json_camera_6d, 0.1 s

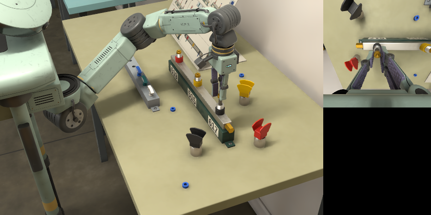R 183 -47 1311, 5 79 61, -34 -56 76, 16. Base. Camera 921, -5 -79 -61
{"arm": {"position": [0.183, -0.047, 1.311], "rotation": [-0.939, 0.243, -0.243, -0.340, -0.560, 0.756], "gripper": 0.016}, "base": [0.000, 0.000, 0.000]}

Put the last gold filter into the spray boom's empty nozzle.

{"arm": {"position": [0.184, -0.031, 1.324], "rotation": [-0.939, 0.243, -0.243, -0.341, -0.559, 0.756], "gripper": 0.012}, "base": [0.000, 0.000, 0.000]}
